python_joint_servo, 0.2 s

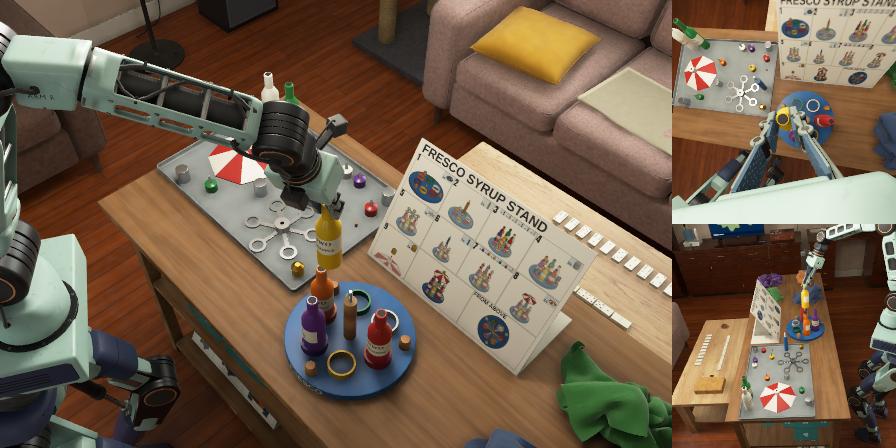R joints 9 13 -3 102 27 56 -75, 544 -4 376, 28 32 -91, 76 -65 1, 20. Torso joints 364. Base. Camera 376 -715 1184, 16 63 -76, 97 -26 -1
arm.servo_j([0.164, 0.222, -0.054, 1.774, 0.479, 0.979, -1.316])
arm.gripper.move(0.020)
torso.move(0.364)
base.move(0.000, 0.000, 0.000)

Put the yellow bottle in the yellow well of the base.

arm.servo_j([0.254, 0.253, -0.086, 1.718, 0.493, 1.061, -1.438])
arm.gripper.move(0.000)
